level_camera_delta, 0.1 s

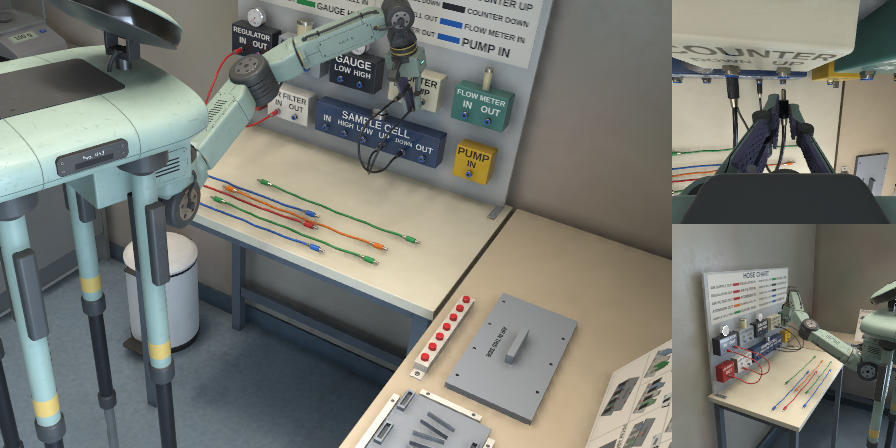R 249 713 1685, 29 94 17, 85 -17 -50, 11. Base. Camera 984, 4 54 84, 100 -8 0

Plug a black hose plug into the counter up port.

R502499505500501500489 B500500500
